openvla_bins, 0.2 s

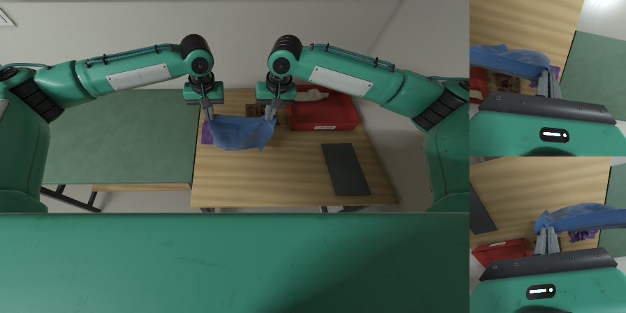R 116 -137 624, -2 50 87, -100 -1 -2, 3. L -85 -137 622, 3 50 87, -100 2 2, 3. Base. Head 0 60. Camera 815, 0 -50 -87

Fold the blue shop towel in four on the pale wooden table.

128 128 128 128 128 128 11 128 128 128 128 128 128 9 128 128 128 128 128
